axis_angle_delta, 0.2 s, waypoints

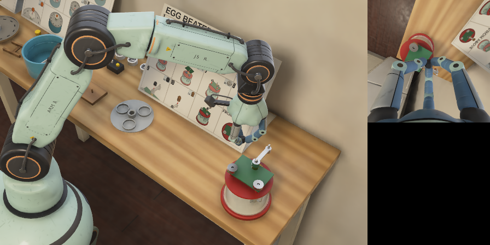R 333 -385 208, -3 1 -100, 100 0 -3, 11, tips 0 -13 146, 11 7 146, -12 7 146. Base. Camera -356 -758 1170, 50 41 -76, 63 -78 0

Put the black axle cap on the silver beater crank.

position: -0.2 -3.6 1.1; rotation: -0.28 0.35 -0.89 1.1; gripper: 0.0; thumb: 0.0 1.2 -0.6; index: -1.5 -0.8 -0.9; middle: 1.5 -0.9 -0.9
base: 0.0 0.0 0.0
